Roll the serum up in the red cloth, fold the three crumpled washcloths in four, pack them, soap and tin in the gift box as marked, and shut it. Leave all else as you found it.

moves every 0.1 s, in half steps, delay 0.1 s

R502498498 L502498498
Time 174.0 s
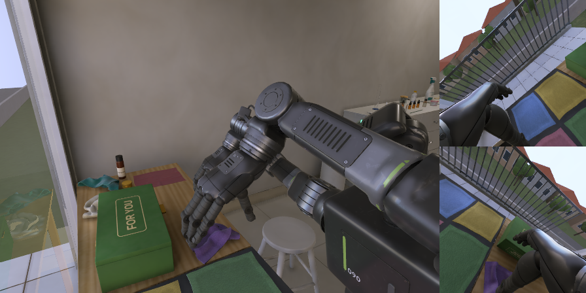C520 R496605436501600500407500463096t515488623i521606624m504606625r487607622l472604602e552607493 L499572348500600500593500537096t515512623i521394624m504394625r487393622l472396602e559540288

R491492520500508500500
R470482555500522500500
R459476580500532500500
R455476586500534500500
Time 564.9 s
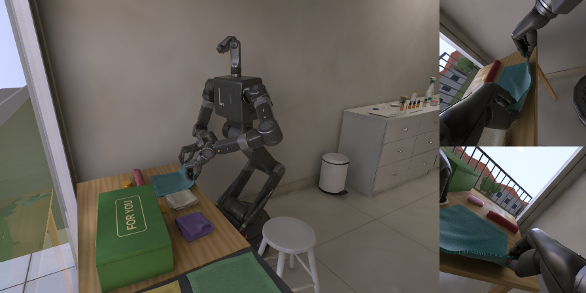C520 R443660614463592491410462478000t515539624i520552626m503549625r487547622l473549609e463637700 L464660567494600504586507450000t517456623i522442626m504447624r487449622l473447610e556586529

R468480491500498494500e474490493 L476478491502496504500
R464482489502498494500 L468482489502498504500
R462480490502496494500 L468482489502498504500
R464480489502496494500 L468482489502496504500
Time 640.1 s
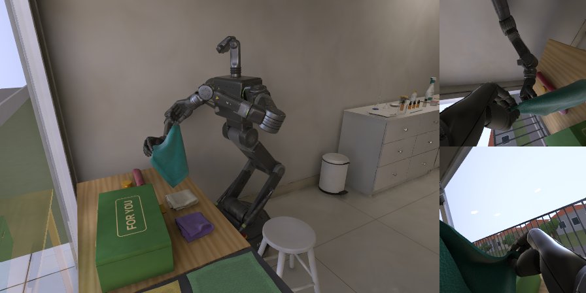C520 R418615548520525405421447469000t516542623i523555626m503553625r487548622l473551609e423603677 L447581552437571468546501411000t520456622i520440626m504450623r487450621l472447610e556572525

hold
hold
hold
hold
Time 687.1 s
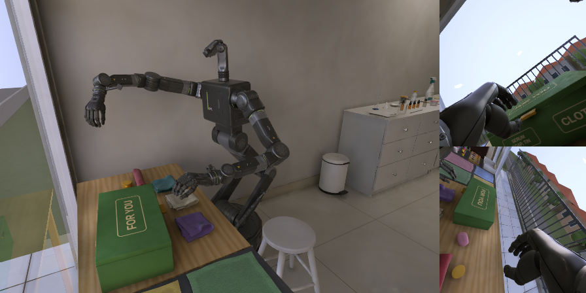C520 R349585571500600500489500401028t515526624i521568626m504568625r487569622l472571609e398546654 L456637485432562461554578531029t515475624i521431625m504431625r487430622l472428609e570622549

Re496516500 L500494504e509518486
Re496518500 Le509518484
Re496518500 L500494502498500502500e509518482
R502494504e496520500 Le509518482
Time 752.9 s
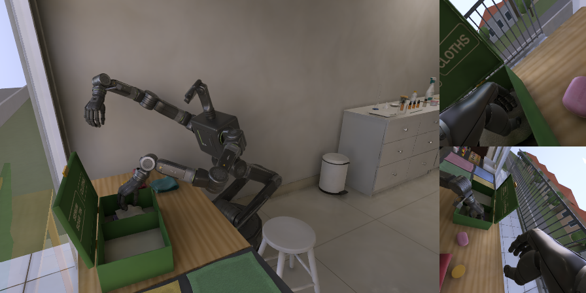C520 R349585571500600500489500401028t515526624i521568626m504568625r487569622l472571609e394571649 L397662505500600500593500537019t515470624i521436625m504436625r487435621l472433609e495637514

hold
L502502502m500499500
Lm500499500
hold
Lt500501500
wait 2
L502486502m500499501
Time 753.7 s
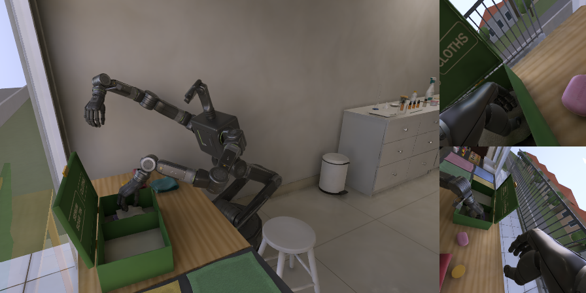C520 R349586571500600500489500401028t515526624i521568626m504568625r487569622l472571609e394571649 L397663505500600500593500537020t515471624i521436625m504436625r487435621l472433609e495638514

L502474502
L500464502
L500460502t500503500i500497500m500495500r500497500l500496500
L504442504t500509500i500491501m500491500r500491500l500491500e492470496
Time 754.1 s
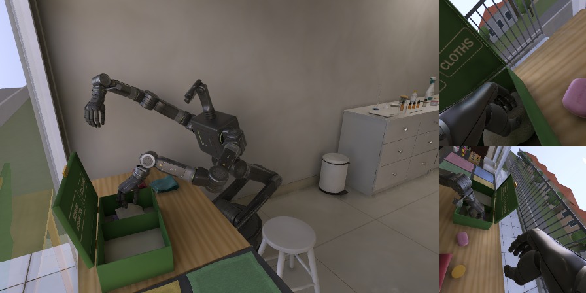C520 R349585571500600500489500401028t515526624i521568626m504568625r487569622l472571609e394571649 L397657505500600500593500537022t515472624i521435625m504434626r487435621l472433609e494635514

L508426508t500503500i500497501m500498500r500497500l500497500e490460494
L510416508t500506500i500494500m500496500r500494500l500494500
L508422508t500508500i500492500m500492500r500491500l500491500
L504448506t500513500i500487500m500487500r500488500l501489500
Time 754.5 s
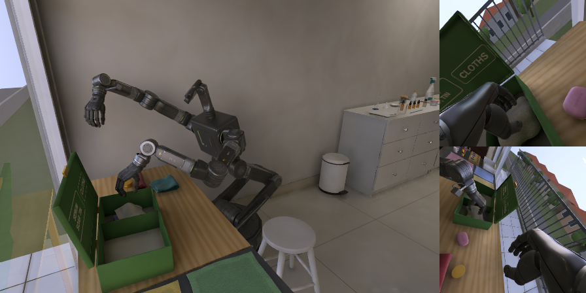C520 R349585571500600500489500401028t515526624i521568626m504568625r487569622l472571609e394571649 L399641506500600500593500537037t515479624i521427625m504427626r487426622l472424610e492627513

Lr500490500
Ll500495500
hold
L502496508
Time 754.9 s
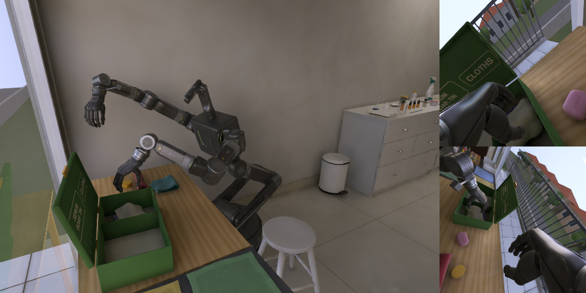C520 R349586571500600500489500401028t515526624i521568626m504568625r487569622l472571609e394571649 L399639506500600500593500537057t515489624i521417626m504417626r487417622l472415610e492626513

L507486532t500502500i500498500m500499500r500498500l500498500
L512478558500498500500
L517476575t500501500
L519482583500498500500
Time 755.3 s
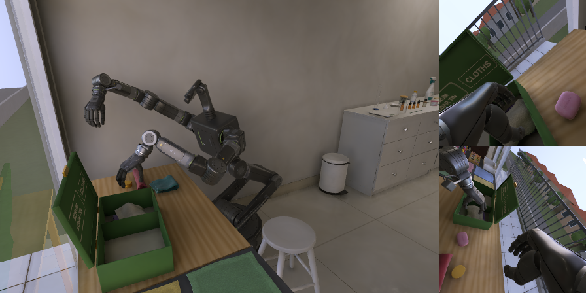C520 R349585571500600500489500401028t515526624i521568626m504568625r487569622l472571609e394571649 L401636516500600500593500538060t515491624i521416626m504416626r487415622l472413610e492625513

L523490587500498500500
L528498591
L532504593500498500500e492504504
L534508593
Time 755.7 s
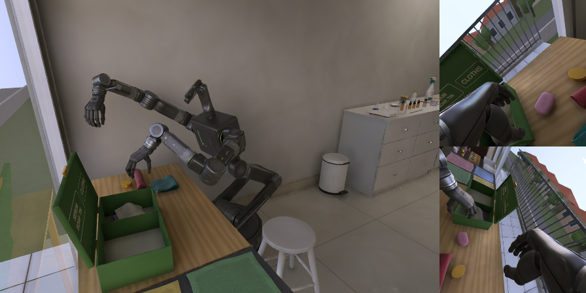C520 R349585571500600500489500401028t515526624i521568626m504568625r487569622l472571609e394571649 L407635535500600500592500539060t515491624i521416626m504416626r487415622l472413610e490626514

L534514591502498498500
L534520591502498498500e484500507
L533528587e488486502
L533534581500498500500e492478500
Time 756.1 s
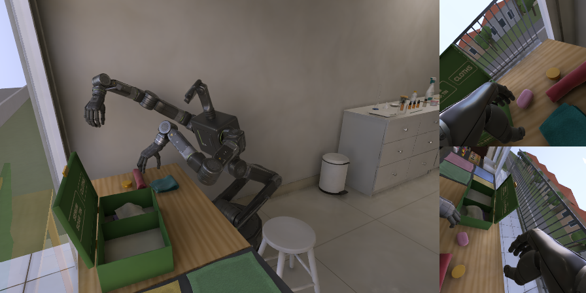C520 R349586571500600500489500401028t515526624i521568626m504568625r487569622l472571609e394571648 L414640554500600500591500541060t515491624i521416626m504416626r487415622l472413610e487626515

L531542575e486492507
L529546567500498500500e484498509
L524554557e486504509
L520560547502498498500e488516508
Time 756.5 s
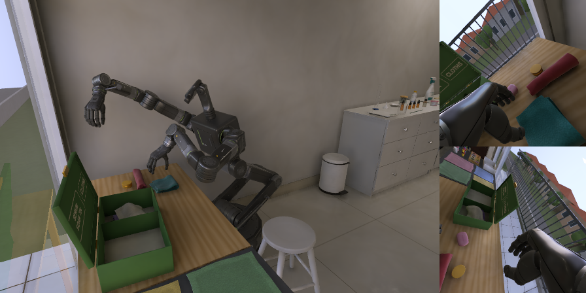C520 R349585571500600500489500401028t515526624i521568626m504568625r487569622l472571609e394571649 L419650568500600499591500542060t515491624i521416626m504416626r487415622l472413610e485624516

L515568533e494534508
L513570524500498500500
L506542510
hold
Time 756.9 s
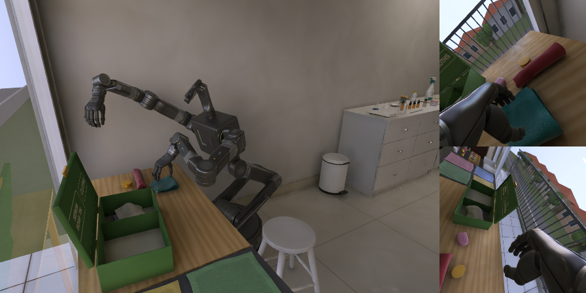C520 R349586571500600500489500401028t515526624i521568626m504568625r487569622l472571609e394571649 L422663574500600500590500543060t515491624i521416626m504416626r487415622l472413610e484631518

L502500500
L502498500
hold
hold
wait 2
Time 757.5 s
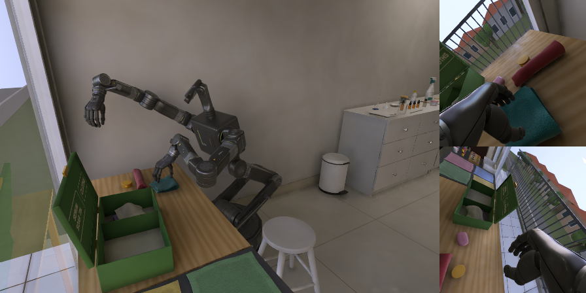C520 R349586571500600500489500401028t515526624i521568626m504568625r487569622l472571609e394571649 L422664573500600500590500543060t515491624i521416626m504416626r487415622l472413610e484631518

L502496500
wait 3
L500512500
L500524500
L502530500
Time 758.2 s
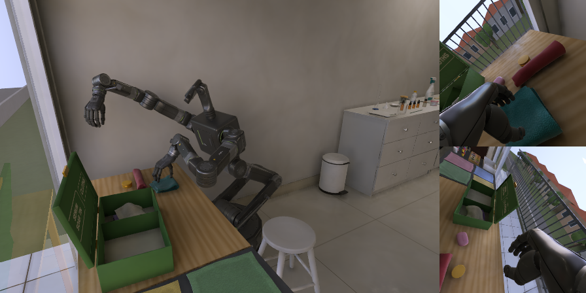C520 R349585571500600500489500401028t515526624i521568626m504568625r487569622l472571609e394571649 L422665573500600500590500543060t515491624i521416626m504416626r487415622l472413610e484633518

L502530502
L502528502
L502526502
L502518502
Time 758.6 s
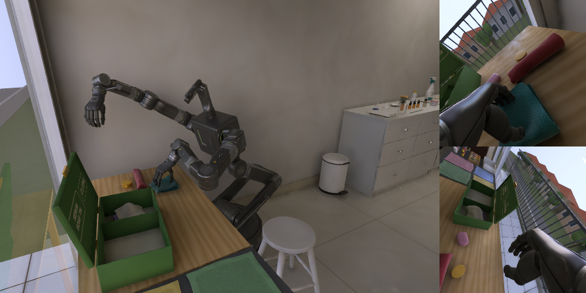C520 R349585571500600500489500401028t515526624i521568626m504568625r487569622l472571609e394571649 L422672573500600500590500543060t515491624i521416626m504416626r487415622l472413610e486636518

Lm500499500
Lt500499500m501500500r500504500l500504500
Lt501492500i500503500m500502500r500506500l500506500
Lt501485499i500507500m500504500
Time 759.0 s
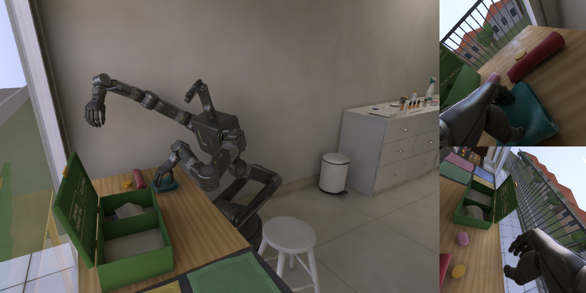C520 R349586571500600500489500401028t515526624i521568626m504568625r487569622l472571609e394571648 L421672573499600500590501543059t515491624i521416626m504417625r487416622l472415610e486637518

Lt501480498i500509499m500505500r500504500l500503499
L504508502t502473495i500514498m500508499r500504500l500503500
Li500514498m500509499r500506500l500505500
Lt501486497i500512499m500509499r500508500l500507500
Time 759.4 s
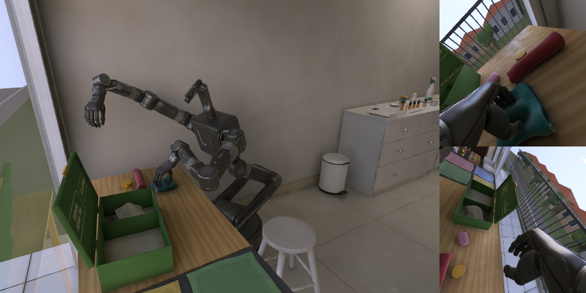C520 R349586571500600500489500401028t515526624i521568626m504568625r487569622l472571609e394571648 L421672573499600500590501543033t515471622i521424625m504422624r487422622l472420609e486637518

Lt500496500i500508500r500508500l500507500
Lt500499500m500506500r500507500l500506500
Lt500501501i500504500r500505500l500504500
Lt500499500i500505499m500505500r500504500l500503500
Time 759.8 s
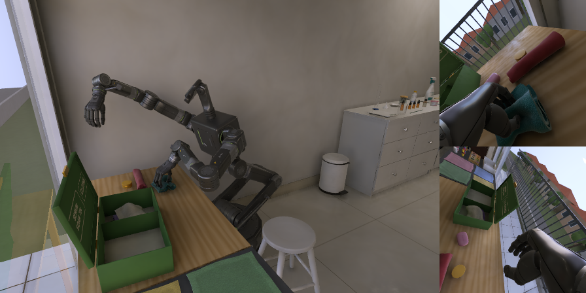C520 R349586571500600500489500401028t515526624i521568626m504568625r487569622l472571609e394571648 L421672573499600499590501543026t516468622i521428625m504427624r487430622l472429609e486637518

Lr500504500l500502500
Lt501491498i500509498m501506499l500502500
Lt501485496i500511498m501507499
Lt502479493i500515497m501509498
Lt502478491i499514496m500510498r500503499l500502500
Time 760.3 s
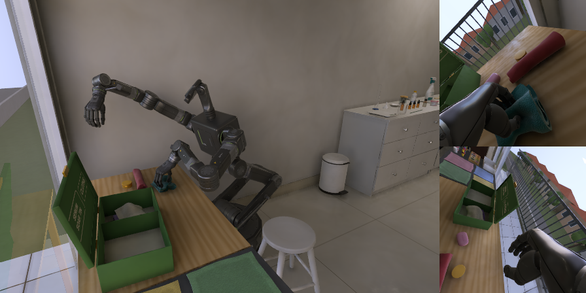C520 R349586571500600500489500401028t515526624i521568626m504568625r487569622l472571609e394571648 L421672573499600499590501543022t516467622i521432625m504430625r487432622l472432609e486637518

Lt502478491i499515496m500510498r500504499l500503500
Lm500510498
Lt502480492r500504500
Lt502479492i500515496m500511497l500502500
Lr501504500l500502500
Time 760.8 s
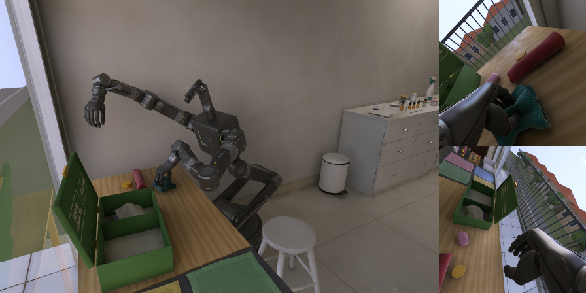C520 R349586571500600500489500401028t515526624i521568626m504568625r487569622l472571609e394571648 L421672573499600499590501543016t516464622i521434625m504432625r487435622l472436609e486637518

Lt502478491i500515496
Li500516495m501511497r501504499l500502500
hold
Lt502477491m501511497r500504499
hold
Lt502477490m500512496l501501500
Li499516495r500504499
Lt502477490
hold
Lt502476490
Li500516495r500504500l500501500
hold
L504504502m501512496
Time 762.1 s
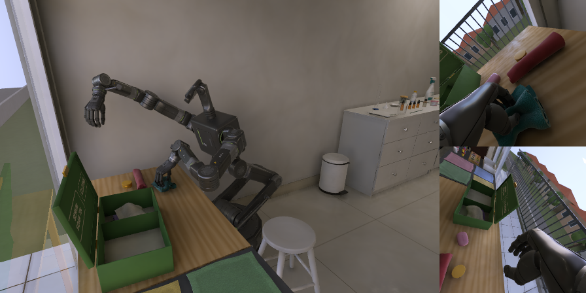C520 R349585571500600500489500401028t515526624i521568626m504568625r487569622l472571609e394571648 L421672573499600499590501543014t516464623i521435625m504433626r487438623l473439609e486637518

L504494502t502476489i500517494
L504486502r501504499
L504478500
L502474500m500511496e496480496
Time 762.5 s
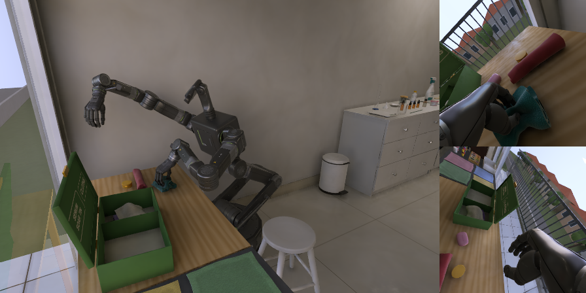C520 R349586571500600500489500401028t515526624i521568626m504568625r487569622l472571609e394571648 L422669573500600500590500543013t517463623i521436625m504435625r487439623l473440609e485635518

L500472500t502476489
L500472500l500501500
L500472500t502475489r500504499
L500472500
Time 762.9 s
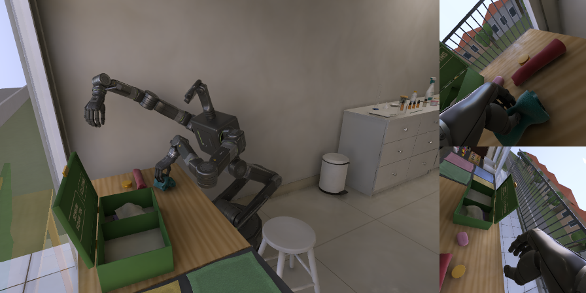C520 R349585571500600500489500401028t515526624i521568626m504568625r487569622l472571609e394571648 L421664573500600500590500543012t517463623i521436625m504436625r487439623l473440609e484631517

L500472500
L502478500i499517494
L502488500
hold
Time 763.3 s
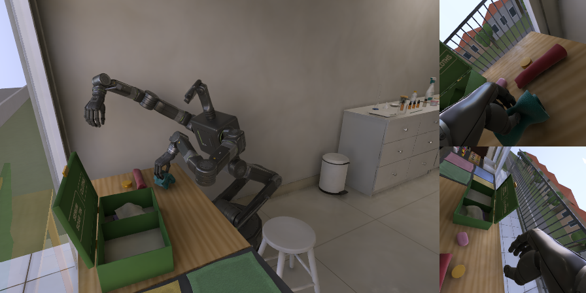C520 R349585571500600500489500401028t515526624i521568626m504568625r487569622l472571609e394571648 L421660573500600500590500543012t517463623i521436625m504436625r487440623l473440609e483629517

Lm501511496
hold
hold
hold
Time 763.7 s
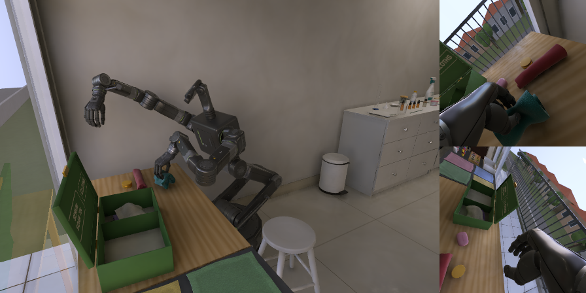C520 R349585571500600500489500401028t515526624i521568626m504568625r487569622l472571609e394571648 L421660573500600500590500543012t517463623i521436625m504436626r487440623l473440609e483629517

Ll500501500
L502500502
hold
hold
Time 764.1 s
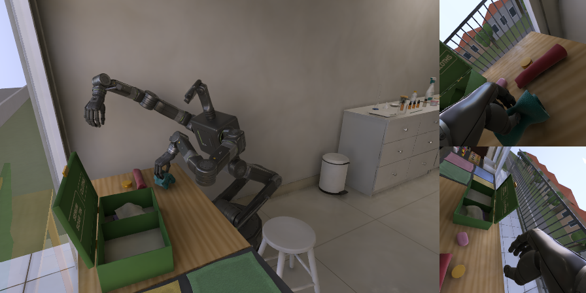C520 R349585571500600500489500401028t515526624i521568626m504568625r487569622l472571609e394571648 L421660573500600500590500543012t517463623i521436625m504436626r487440623l473441609e483629517

hold
L500498500
hold
hold
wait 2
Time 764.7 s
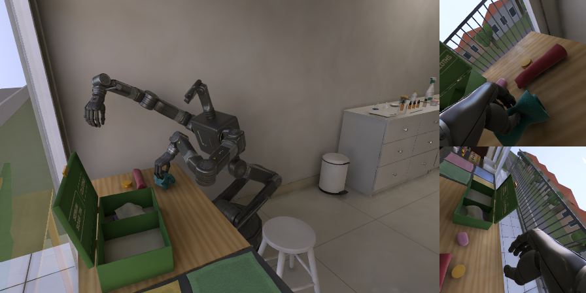C520 R349585571500600500489500401028t515526624i521568626m504568625r487569622l472571609e394571648 L421660573500600500590500543012t517463623i521436625m504436626r487440623l473441609e483629517

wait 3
L521490465
L539482428
L549478412e608484456
L549478414e611482466
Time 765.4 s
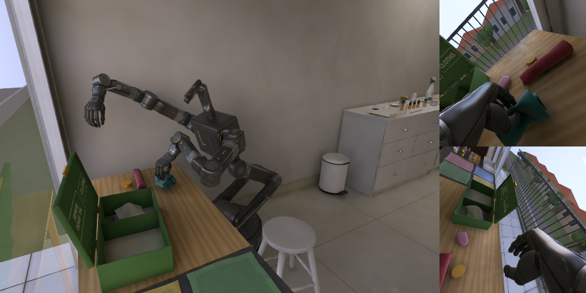C520 R349586571500600500489500401028t515526624i521568626m504568625r487569622l472571609e394571649 L426658563500600500590500543012t517463623i521436625m504436626r487440623l473441609e498628511

L547476414e611484474
L547480416e609486482
L551488418
L555494420
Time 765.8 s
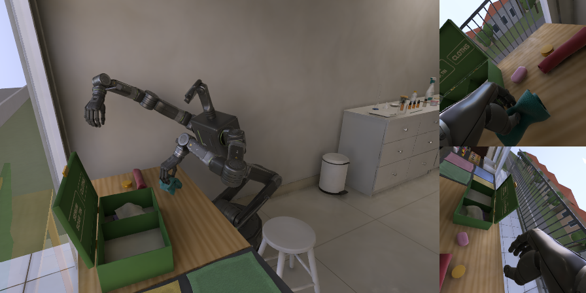C520 R349586571500600500489500401028t515526624i521568626m504568625r487569622l472571609e394571648 L436654544500600500590500543012t517463623i521436625m504436626r487440623l473441609e522624507

L557498420500498500500
L559500420
L559500422
L559500420
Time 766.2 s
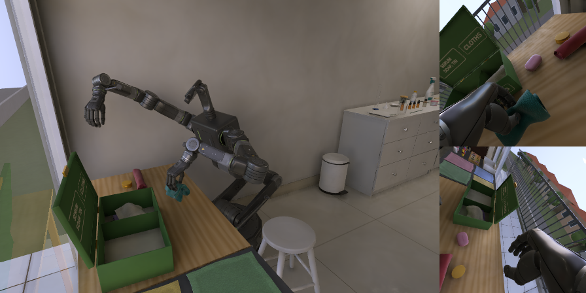C520 R349585571500600500489500401028t515526624i521568626m504568625r487569622l472571609e394571648 L449654527500600500590500544012t517464623i521436625m504436626r487440623l473441609e546622510

L557498422
L557498422
L557498420
L557500422500498500500
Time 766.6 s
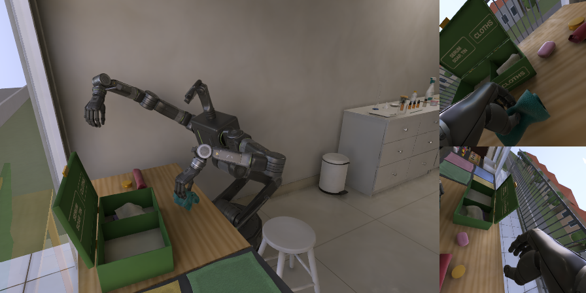C520 R349585571500600500489500401028t515526624i521568626m504568625r487569622l472571609e394571648 L461654509500600500590500544012t517464623i521436625m504436626r487440623l473441609e563617517

L557500422
L557498422498498500500
L559498422
L559500426
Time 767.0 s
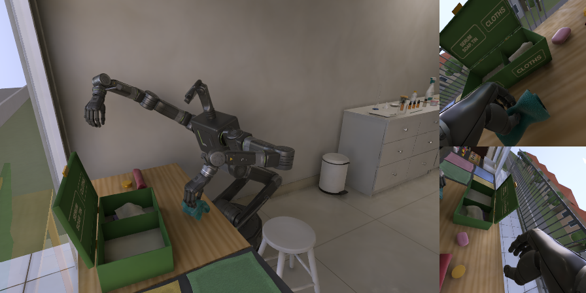C520 R349585571500600500489500401028t515526624i521568626m504568625r487569622l472571609e394571648 L474655492500600500589500545012t517464623i521436625m504436626r487440623l473441609e572613523

L558510436
L558520448
L558526456e521496517
L557526462
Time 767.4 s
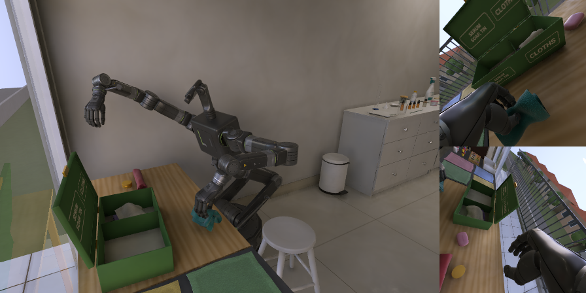C520 R349586571500600500489500401028t515526624i521568626m504568625r487569622l472571609e394571648 L486658479500600500589500545012t517464623i521436625m504436626r487440623l473441609e576611527

L539524474
L524528491
L512526502
L512524504
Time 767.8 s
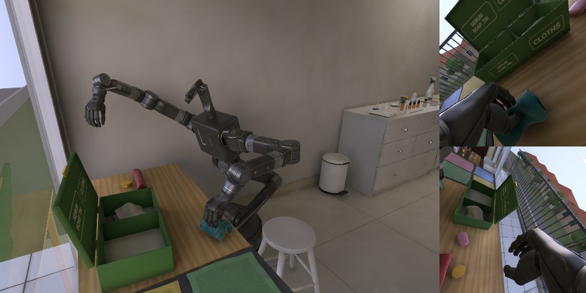C520 R349586571500600500489500401028t515526624i521568626m504568625r487569622l472571609e394571648 L494665474500600500589500545012t517464623i521436625m504436626r487440623l473441609e578610529

L508520504
L506516504
L502508502
hold
